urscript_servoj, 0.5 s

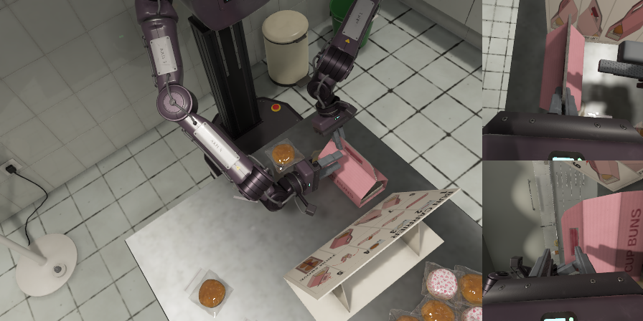R joints 54 25 -72 41 -41 63 -68, 604 -53 172, 9 99 -7, 0 -7 -100, 45. L joints 68 17 -87 83 -68 -43 -34, 550 13 129, 43 0 -90, 0 -100 0, 4. Torso joints 735. Base. Camera 1021 -476 1159, -50 19 -84, 56 82 -15
servoj([0.9422, 0.4395, -1.2648, 0.7095, -0.7071, 1.1014, -1.1852]) # right
rq_move(151) # right
servoj([1.1823, 0.2984, -1.5231, 1.4478, -1.1887, -0.7486, -0.5892]) # left
rq_move(247) # left
set_torso([0.735])
set_base([0.000, 0.000, 0.0000])

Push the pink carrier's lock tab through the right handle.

servoj([0.8966, 0.3483, -1.2475, 0.6555, -0.6425, 1.1257, -1.1832]) # right
servoj([1.1812, 0.2965, -1.5234, 1.4399, -1.1899, -0.7417, -0.5936]) # left
rq_move(250) # left
